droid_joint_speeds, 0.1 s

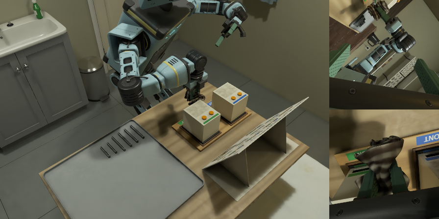R joints 121 59 -84 124 -86 96 -94, 423 -257 127, 1 0 -100, 36 93 0, 20. L joints 87 59 -51 124 -46 45 -106, 417 90 255, -4 -98 -20, 55 -19 81, 110. Torso joints 365. Base. Camera 840 -1192 1029, -38 61 -69, 87 50 -4

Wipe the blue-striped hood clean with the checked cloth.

[0.00, -0.46, -0.23, -0.05, -0.08, -0.17, 0.41, 0.90, -0.14, -0.01, -0.04, -0.03, -0.01, -0.02, -0.12, 0.00, 0.044, 0.000, 0.000, 0.00]
